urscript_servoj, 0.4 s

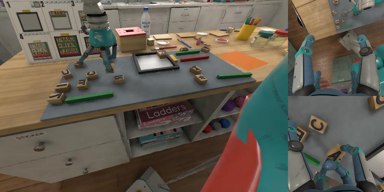R joints 85 45 -100 85 -85 62 -2, 507 -205 70, 1 0 -100, -54 -84 0, 68, tips 0 -98 105, 24 0 125, 0 -17 79, -25 0 125. L joints 131 24 -88 34 -55 115 -47, 488 63 540, -1 0 -100, 0 -100 0, 126, tips 0 73 123, 73 0 123, 0 -73 123, -73 0 123. Torso joints 440. Base. Head -42 45. Camera 138 -54 275, 53 -47 -71, -67 -74 0
servoj([1.4899, 0.7798, -1.7479, 1.4784, -1.4759, 1.0822, -0.0313]) # right
rq_move(118) # right
set_thumb([0.000, -0.098, 0.105]) # right
set_index([0.024, 0.000, 0.125]) # right
set_middle([0.000, -0.017, 0.079]) # right
set_ring([-0.025, 0.000, 0.125]) # right
servoj([2.2779, 0.4147, -1.5299, 0.5980, -0.9653, 2.0000, -0.8211]) # left
rq_move(0) # left
set_thumb([0.000, 0.073, 0.123]) # left
set_index([0.073, 0.000, 0.123]) # left
set_middle([0.000, -0.073, 0.123]) # left
set_ring([-0.073, 0.000, 0.123]) # left
set_torso([0.440])
set_base([0.000, 0.000, 0.0000])
set_head([-0.7318, 0.7843])

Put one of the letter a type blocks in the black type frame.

servoj([1.4743, 1.0113, -1.8168, 1.5773, -1.4683, 1.0269, 0.3434]) # right
set_index([0.009, 0.000, 0.120]) # right
set_ring([-0.011, 0.000, 0.121]) # right
servoj([2.2788, 0.4126, -1.5301, 0.5937, -0.9658, 2.0017, -0.8228]) # left
set_base([0.000, 0.000, 0.0003])
